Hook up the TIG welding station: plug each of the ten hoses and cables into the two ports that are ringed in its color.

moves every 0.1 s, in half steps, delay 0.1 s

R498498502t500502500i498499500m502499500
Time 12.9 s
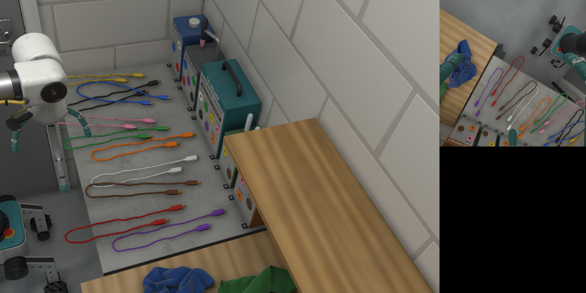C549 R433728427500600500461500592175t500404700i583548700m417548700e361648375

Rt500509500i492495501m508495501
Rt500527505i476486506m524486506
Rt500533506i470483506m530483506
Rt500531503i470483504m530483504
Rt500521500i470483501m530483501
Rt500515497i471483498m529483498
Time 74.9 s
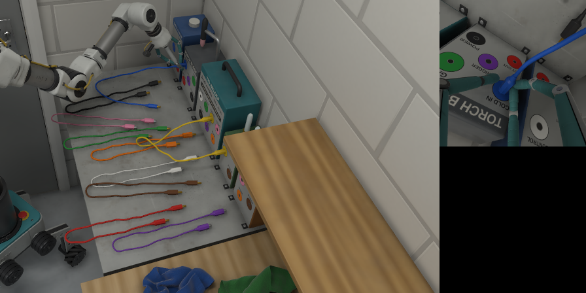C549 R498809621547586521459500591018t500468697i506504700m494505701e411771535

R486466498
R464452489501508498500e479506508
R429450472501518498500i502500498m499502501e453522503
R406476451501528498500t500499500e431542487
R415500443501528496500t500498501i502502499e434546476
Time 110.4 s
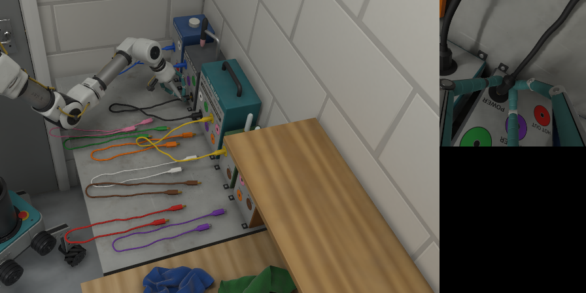C549 R504831597547586520460501592008t500476697i504502700m498503700e410783517

R522494511i442466451
R522494511
R522492511
R520492510
hold
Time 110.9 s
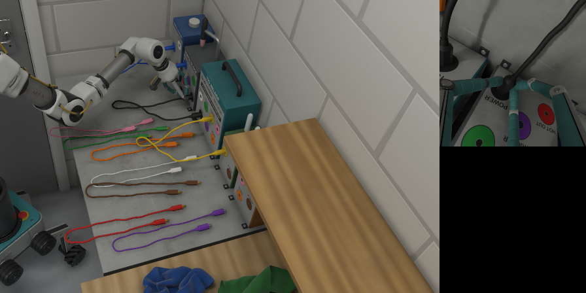C549 R507830598547586519461501592008t500477697i504503700m498503700e412781518

hold
hold
R505494506
R497494503i440466451
R493496502
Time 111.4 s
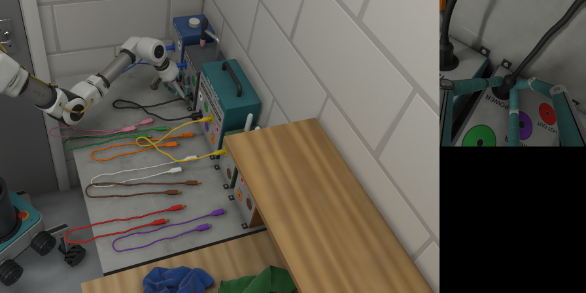C549 R507830598547586519461501592008t500477696i505503700m499503699e413781519

R490496499
hold
hold
hold
hold
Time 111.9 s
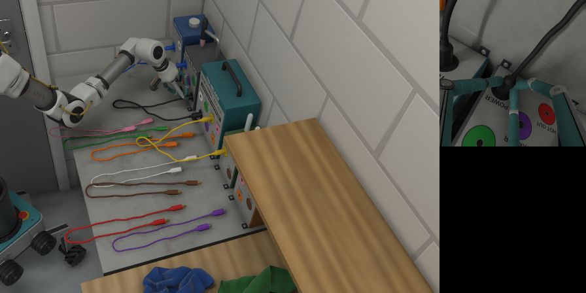C549 R507830598547586520461501592008t500477697i504503700m499503699e412782517

Rt500485500i497498497m500498498
Rt500479500i503501499m494501500
Rt500479500
R497496497t500489501
Rt500503502i501501501
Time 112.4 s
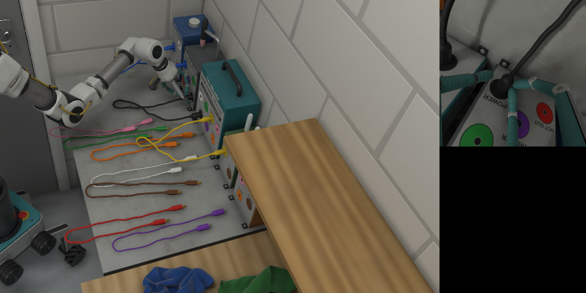C549 R506830598547586520460501592027t500456697i507503699m493504699e411782518

Rt500507502
hold
Rt500502501
hold
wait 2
R488476498
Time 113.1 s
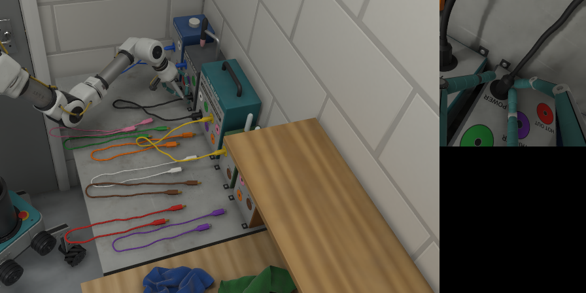C549 R506830598547586520460501592024t500462699i508504700m493504699e411782517

R476454495
R449436483e469516491
R427428465501502498500
R432410448
R454396432501502498500
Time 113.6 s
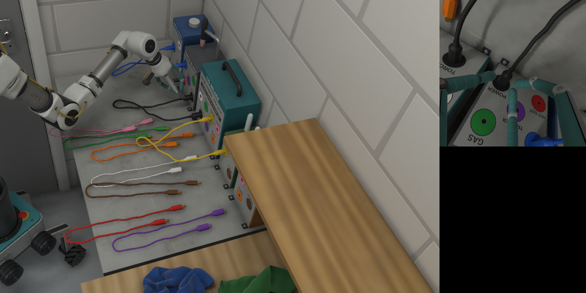C549 R499821595548586520461500592024t500462699i508504700m493504699e408785516

R482404407501502498500
R498428382
R504458361500502500500
R507476352500504500500
R508488348501504498500
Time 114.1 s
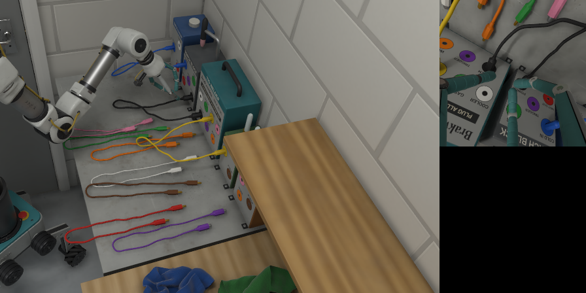C549 R496806572549585520462500592024t500462699i508504700m493504699e404790503

R508494348e483524405
R509496346e481520404
R509498346e478516406
R509496346499502498500
R509496346
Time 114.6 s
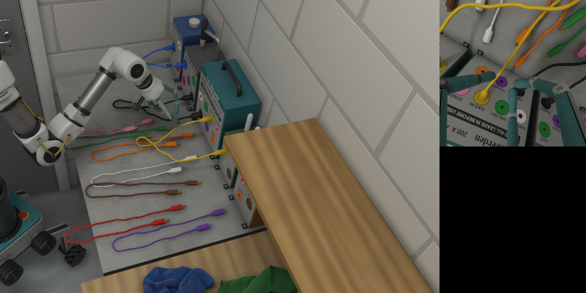C549 R499806544550584520463500593024t500462699i508504700m493504699e401794487

R509496346501502498500
R509496346501502498500
R509498346501504498500e472498412
R509498346e471496416
R510504348e468494419
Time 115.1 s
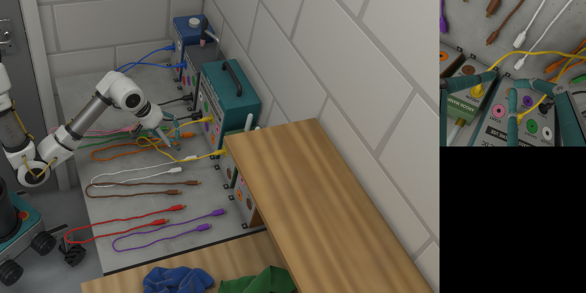C549 R501806514551584520464499593024t500462699i508504700m493504699e396795468

R510514350499502498500e465492423
R507544364
R506574383501502498500
R504600405501504498500
R502612423e440500476
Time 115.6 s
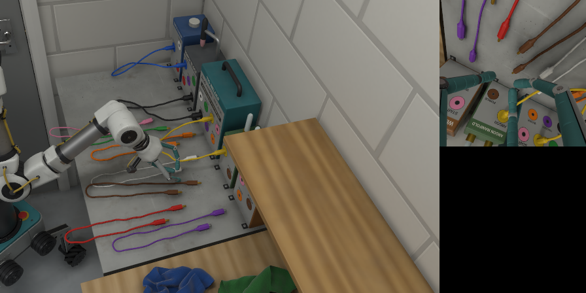C549 R503814487552583520465499594024t500462699i508504700m493504699e387794454

R501602442e452500488
R499582460
R499550475
hold
hold
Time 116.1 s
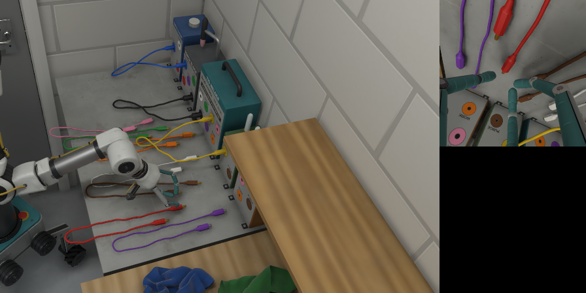C549 R504831477552583519466499594024t500462699i508504700m493504699e378794450

hold
R498498501
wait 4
R499496504
hold
hold
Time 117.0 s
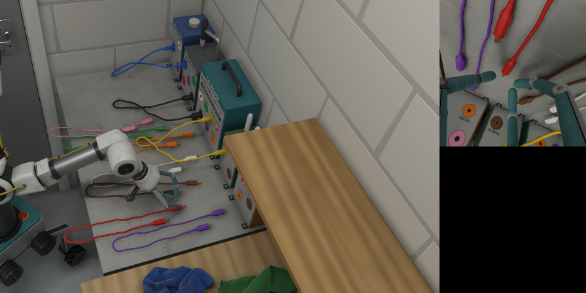C549 R504832477552583519467500594024t500462699i508504700m493504699e378794450

hold
hold
R498512499501500498500
R500528500
R500540500
R500542500
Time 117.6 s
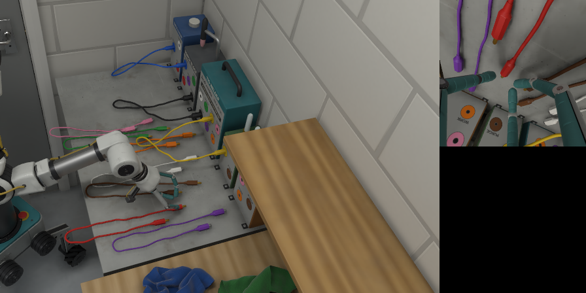C549 R504834477553583519466500594024t500462699i508504700m493504699e377794450

R498540499
R498536499
R498524499
Re502504509
hold
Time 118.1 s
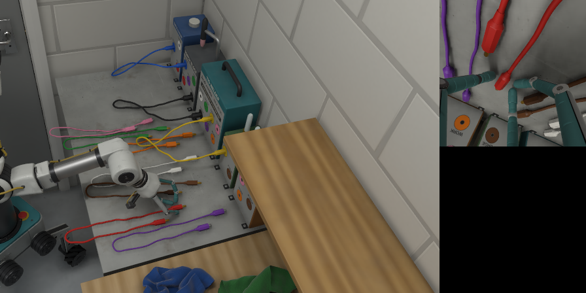C549 R504842477553583519467499594023t500462699i507504699m493504699e376794451

Ri502501500
Ri504502501
Ri506503501
Ri507503502
Ri508503503
R498498499t500505500i498498501m504498500
R499498496
R500500492498500501500t500505500i497498500m504498500
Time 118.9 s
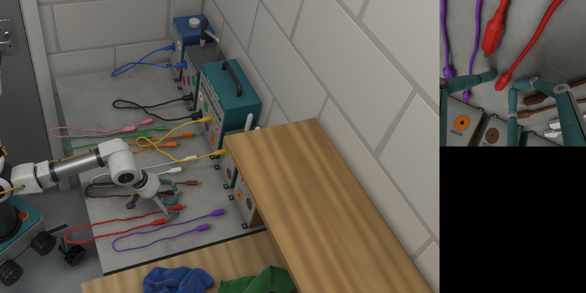C549 R504842477553582519467500594022t500463699i507504699m493504699e376795452

R502498488t500505500i497498500m503498500
R501498490t500505500
Rt500505500
Rt500505500
Rt500505500
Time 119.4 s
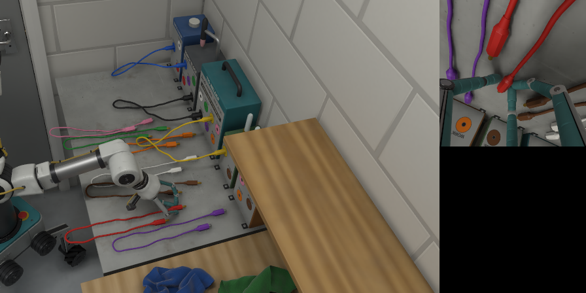C549 R505842475553583518466500594013t500472699i504502700m494502701e376794451

R498486501t500505500
R497466503505502497500t500506498i491495496m512495495
R495436515508502494500t500517494i477486488m525486487
R495412532512502493500t500522492i470483483m531483482
R493394552515500492500e509504513
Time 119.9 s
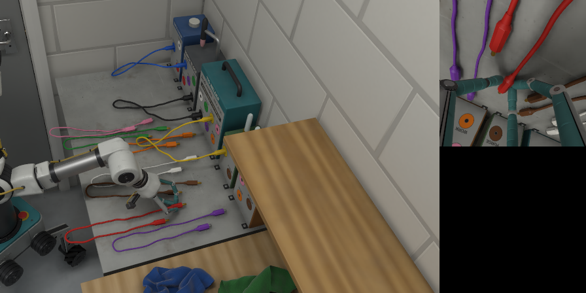C549 R505838475554582519467499594009t500477699i504502700m496502700e376794451

R490382568516500490500m530483483e511506524
R489376578517500491500e515508532
R487374584517500491500e521508535
R487374584518500489500e528508538
R487376584518500489500e532508541
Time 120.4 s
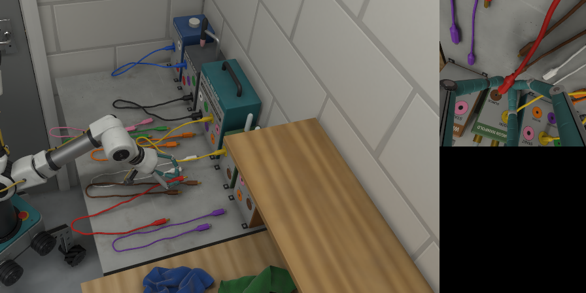C549 R504816489559576528467491594007t500478698i504502699m497502700e378795455

R486378588518502489500t500522493i469482482m532482482
R484382593520502489500t500525491i465480479m535480479
R484390602520502489500t500528490i462478476m539478476
R481402611520500489500t500530489i460478474m540477474e531506570
R481414620523500494500e528504581
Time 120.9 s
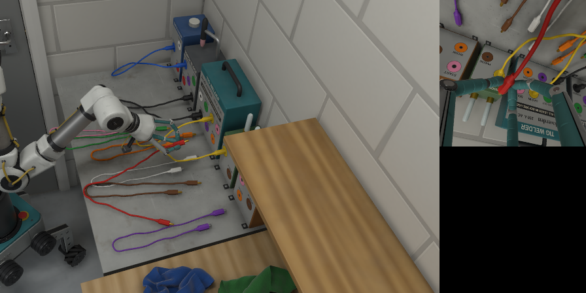C549 R502792507564568536468482593007t500478698i504501699m497501699e383797465

R478428627527498500500e527502592
R479442634532498505500
R477458639533498510500t500526491i463480478m537479478
R476474643534498512500t500520494i471484484m529483484
R475486645534498512500e484494593
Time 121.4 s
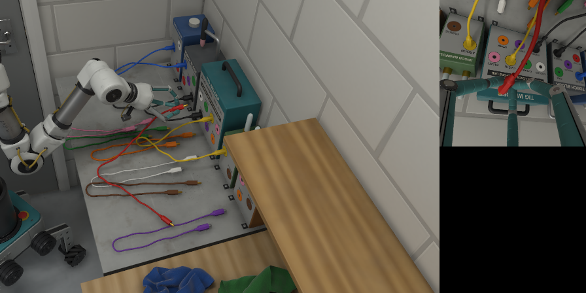C549 R498778533564560548467465588007t500478698i504501699m497502699e388798482

R473502644534496512500e467494590
R474516643534496512500
R476532641532496512500
R477548637528496512500
R481562632519494512500
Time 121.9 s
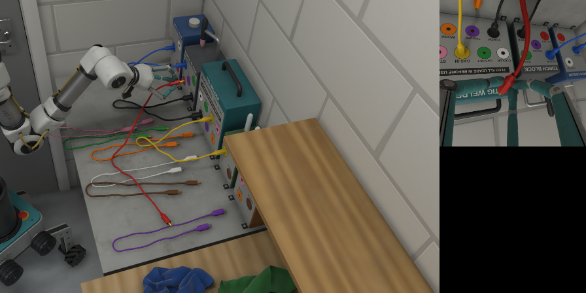C549 R494779562558553562470444577007t500478698i504501700m497502700e382796500

R484576623509492513500e480488546
R487590613500490513500e492488539
R490600603496488513500e502490534
R490610595496488513500
R492616589496488513500t500523492i466482480m533481480
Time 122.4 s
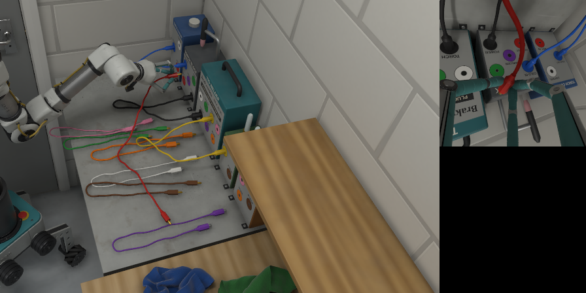C549 R491795587550554568472436571007t500478698i504501700m497502700e377794509

R493620586496488513500t500527490i463480477m537479477
R494622582494488513500t500530489i460478474m540477474
R499614581495490511500e536486527
R504598578495490511500e542482535
R509574576495492509500
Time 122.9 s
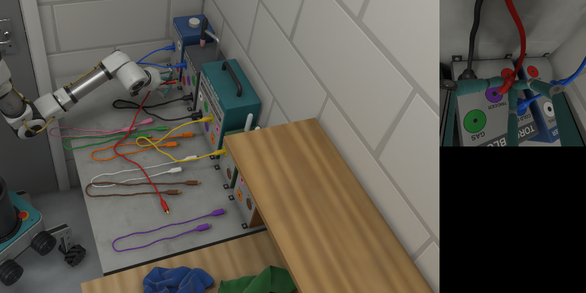C549 R490819605539560570471436571006t500478698i504501699m497502699e382793513

R515546567498494508500
R515522553498496506500
Rt500526491i463479478m536479478
Rt500519494i470484484m529483484
hold
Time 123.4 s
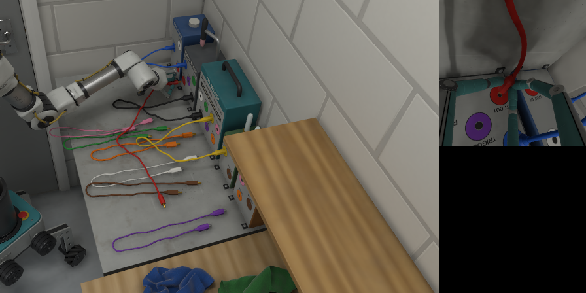C549 R492830617533563570472436571007t500478698i504501699m497502699e389789519

Rt500520494
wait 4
R496498499
hold
hold
R504494501499498504500
R510492503496496505500
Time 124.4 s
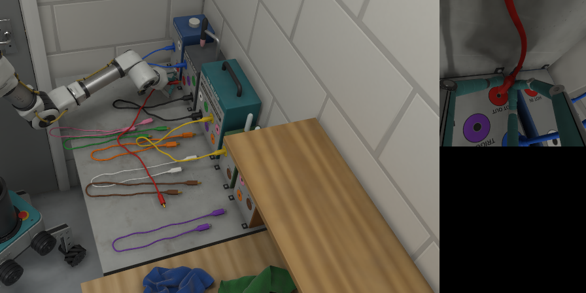C549 R492830618533563570472436571007t500478698i504501700m497502700e390789520

R511490503496496505500
hold
R499494502499498502500
hold
hold
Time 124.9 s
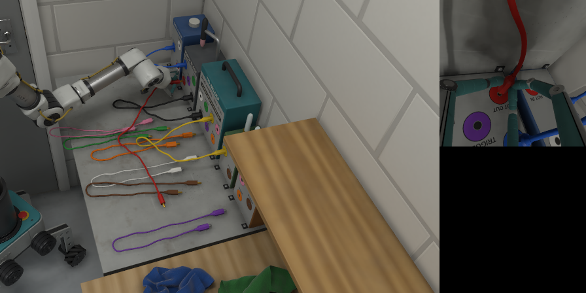C549 R493829618529566570472436572007t500478698i504501700m497502700e394787521

hold
R500498500
R502496501
R508496502
R511496505
R511496505
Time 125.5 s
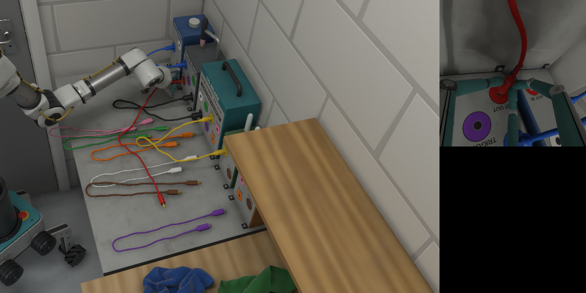C549 R494829618529566570472436572007t500478698i504501700m497502700e394787521

R511496505500500500500
hold
Rt500522493i468483482m531482482
Rt500525492i464481479m535480479
Rt500528490i461479476m538478476
Rt500530489i459478474m539477474
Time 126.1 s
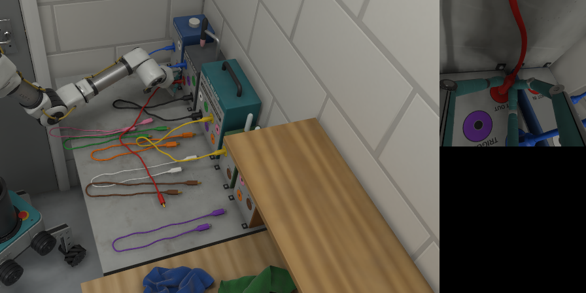C549 R496829619528566570472436572007t500478698i504501700m498502699e397786521

hold
R504494501t500535486i454474468m545474468
R510494503t500542481i446470458m552469458
R515494505t500543480i445469457m553469457
R521492506t500543480i444469456m553469456
R525492507
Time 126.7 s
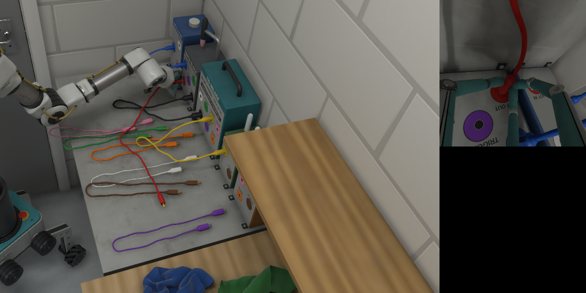C549 R496829619528566570472436572006t500479697i505501699m499502699e397786522

R522492509
R524488509m552468457
R524488509
Ri441470455m549468458
Rm546469460
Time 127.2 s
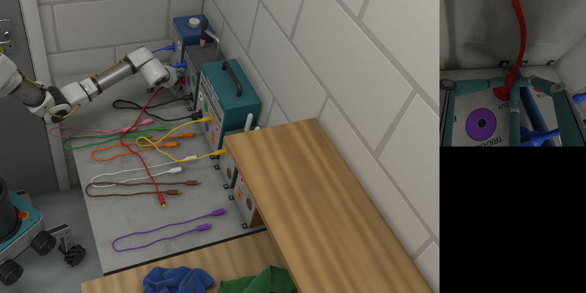C549 R499829620528567569473436572011t500480696i510500700m505502697e400784522

Ri437470453m544469461
hold
Rt500539483
hold
R507492506
R503492505
R501494504
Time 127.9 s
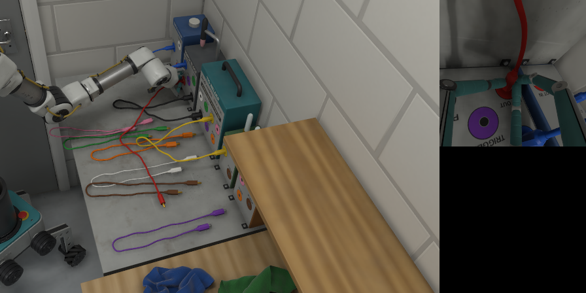C549 R500829619528567569473436572014t500482695i513500701m509502696e401784523

R499494504
hold
hold
hold
Rt500510496i460484479m516483487
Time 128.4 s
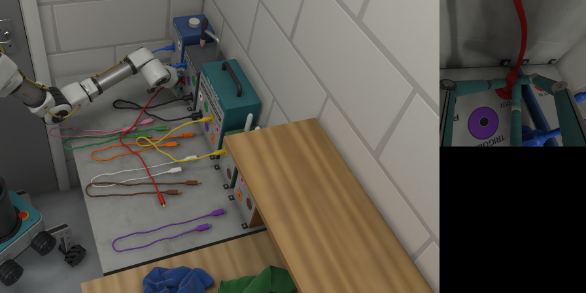C549 R499829619529566569473436572013t500482695i513500701m509502696e400785522

Rt500481501i497504499m484502504
Rt500482500
Rt500480500
Rt500495501
Rt500505502m491503502
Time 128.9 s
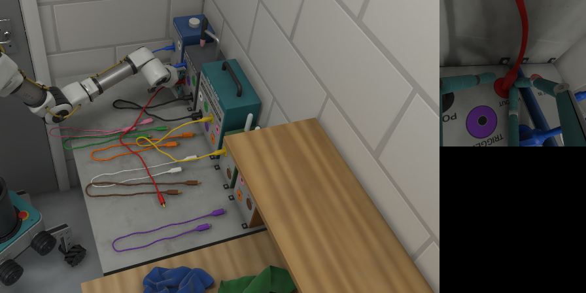C549 R500829620529566570472436572024t500461695i510504700m497503699e400785522

Rt500509502m487503502
Rt500507501m484504502
Rm482504503
Rm482503503
Rm483503504
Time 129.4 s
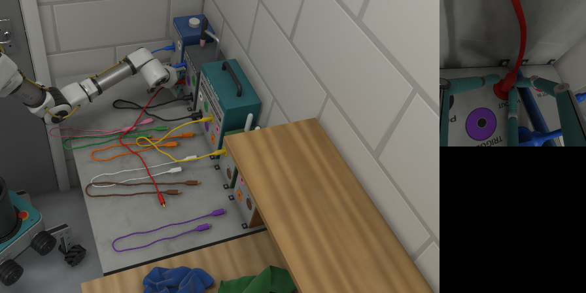C549 R499829620529566570472436572021t500470697i510504700m492505699e400785522

Rm485503504
R504492499m487502505
Rm490502504
R502492499m492501503
R488492498501502498500m495500500
R472492496504504495500m497499498
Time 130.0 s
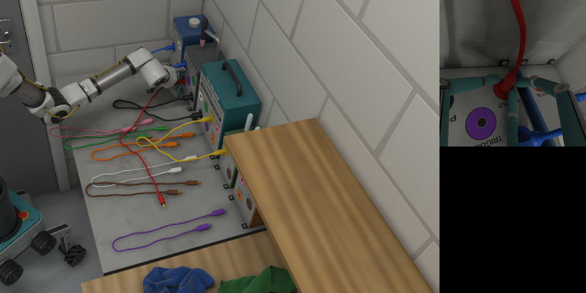C549 R499829620529565570472436572022t500470697i510504700m490505702e399785522

R456494493504506493500m500498495
R449500489505508491500t500499500m505499496e433520492
R461500490t500497501m504500499
Rt500495502m503501501
Rt500496502
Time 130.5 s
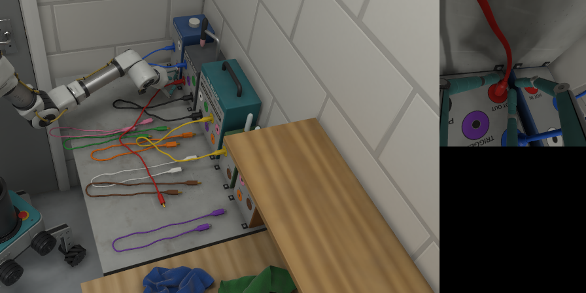C549 R493829618535562570472436571022t500468698i510504700m491504698e390788520

Rm501500501
hold
hold
R495500494t500503500i497500500
R495504490t500505500
R494506486t500505500
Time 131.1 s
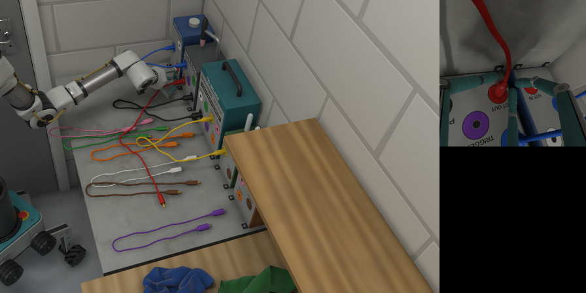C549 R492829618535562570472436571022t500466699i509505700m493504700e388789520

R494506486t500505500
Rt500505500
Rt500505500
Rt500505500
Rt500505500
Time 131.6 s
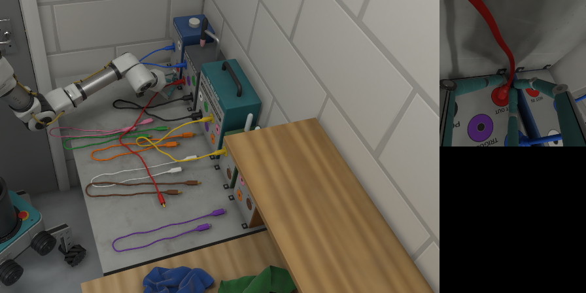C549 R492830616535562570472436571015t500475699i507504700m493505700e387790518

Rt500505500
Rt500505500
Rt500505500
Rt500505500
Rt500501500
Rt500507498i490494496m509494496
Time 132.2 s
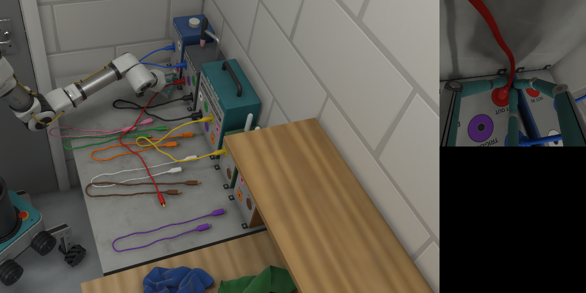C549 R492830616535562570472436571010t500483700i507504700m493505700e387790518

Rt500512496i484491493m515490493
Rt500513495i483490492m517489492
Rt500514495i482491492m517489492
Rt500515495i480490491m519488491
R497494503
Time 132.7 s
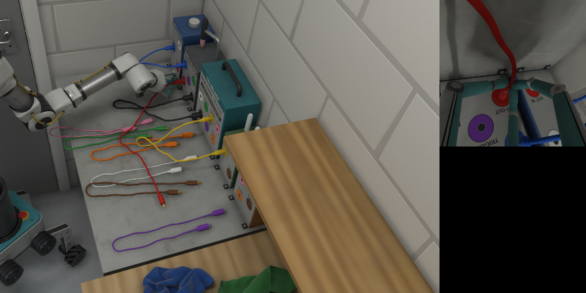C549 R492830616535562570472436571002t500486699i504501698m496503698e387790518

R496492507t500515494i480490490m519488490
R499492510t500516494i479489490m520488490
R502492509m520487490
R504494507t500518494i477488489m522486489
Rt500520493i474487487m525485487
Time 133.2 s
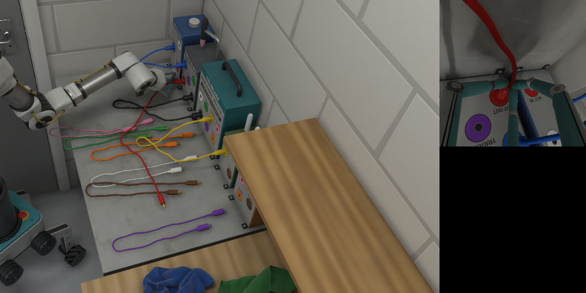C549 R491830617535562570472436571002t500486698i504500698m497503698e387789519

Rt500522491i472486485m526484485
hold
Rm526484486
Rt500521492
hold
R508496502
R511496503
R515496507
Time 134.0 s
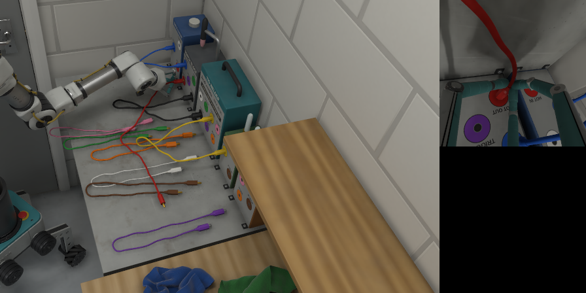C549 R491830617535562570472436571001t500486698i504500698m497503698e388789519

R519494508
R522494509
R524492509
R525492507
R525490507
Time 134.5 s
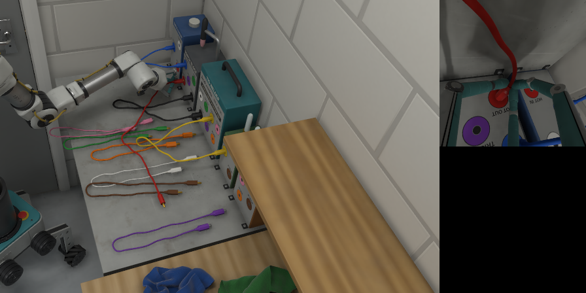C549 R492831618534563570472436571001t500486698i504500698m498503698e390788520

hold
R524490505
hold
hold
Rt500495503i500510503m485501504
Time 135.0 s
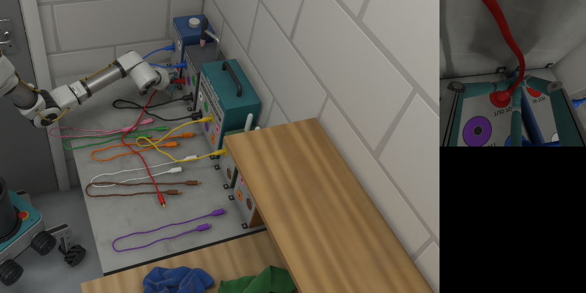C549 R494831619534563570472436571005t500491697i505492697m508503695e391788520

Rt500498503
Rt500489502i502511502
Rm487497502
Rt500496498i502507500m488495502
Rt500496498i501503500m489494501
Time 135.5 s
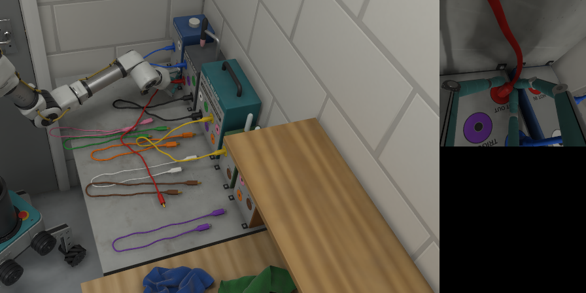C549 R495830619535562570472436571014t500478700i507504700m491505700e392788521

Rt500495498i501500500m495494500
Rt500493499i500498500m504496499
Rt500489501i499498500m513498498
Rt500490502m516503497
Rt500494502m517502496
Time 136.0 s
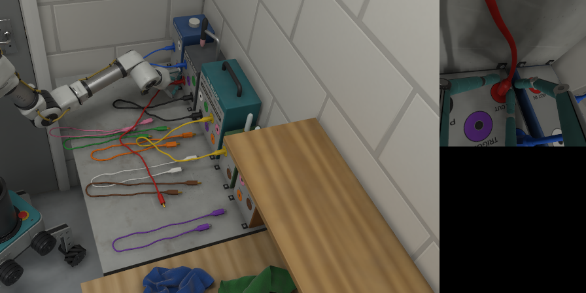C549 R496830619535562570472436571021t500467698i508505700m492502700e392788520

Rt500499501m512504496
Rt500501500m499501500
Rm494500501
Rm492499502
Rm495499501
